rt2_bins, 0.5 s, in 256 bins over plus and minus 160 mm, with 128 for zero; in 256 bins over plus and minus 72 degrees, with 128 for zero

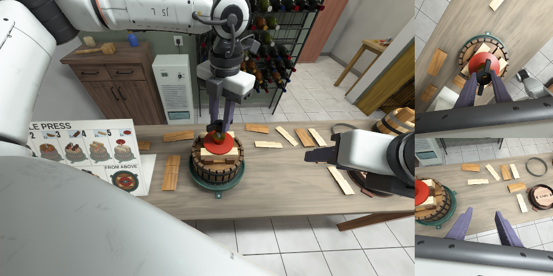R 412 -135 291, 53 8 -85, 14 -99 0, 56. L 442 133 264, 0 0 -100, -27 -96 0, 33. Base. Camera 140 33 576, 58 27 -76, 43 -91 0

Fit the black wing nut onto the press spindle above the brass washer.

0 128 128 128 128 128 128 143 128 128 112 128 128 128 209 128 128 128
